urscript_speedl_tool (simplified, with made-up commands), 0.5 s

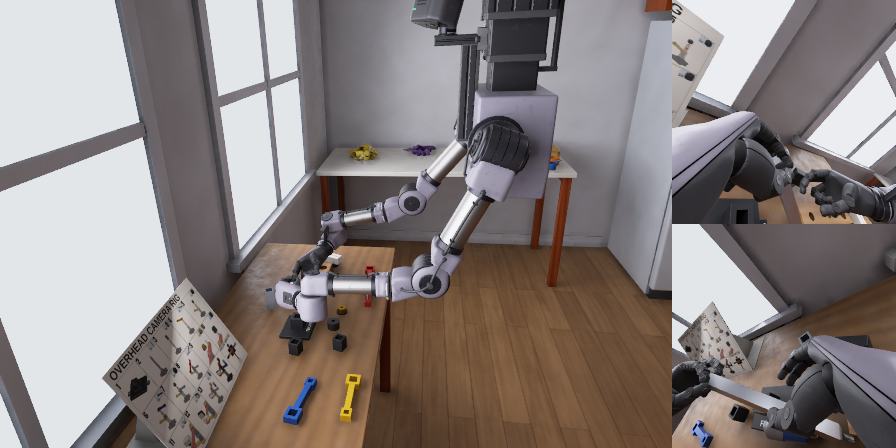R -138 776 1411, 0 34 -94, -95 30 11, 39, tips 15 20 124, 23 74 125, 5 74 125, -11 40 66, -27 38 59. L -162 719 1285, 16 29 94, 98 4 -18, 3, tips 14 -41 122, 21 -51 121, 5 -67 124, -12 -43 56, -28 -40 51. Base. Camera 897, -2 38 92, 100 5 0

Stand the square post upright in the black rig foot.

right: speedl(in_tool([0.001, 0.000, 0.051, -0.10, 0.00, -0.05]), a=5)
right: rq_move(153)
right: set_thumb([0.000, 0.000, 0.000])
right: set_index([0.000, 0.000, 0.000])
right: set_middle([0.000, 0.000, 0.000])
right: set_ring([0.000, 0.000, 0.000])
right: set_little([0.000, 0.000, 0.000])
left: speedl(in_tool([0.000, 0.000, 0.000, 0.00, 0.00, 0.00]), a=5)
left: rq_move(255)
left: set_thumb([0.000, 0.000, 0.000])
left: set_index([0.000, 0.000, 0.000])
left: set_middle([0.000, 0.000, 0.000])
left: set_ring([0.000, 0.000, 0.000])
left: set_little([0.000, 0.000, 0.000])
set_base([0.000, 0.000, 0.000])
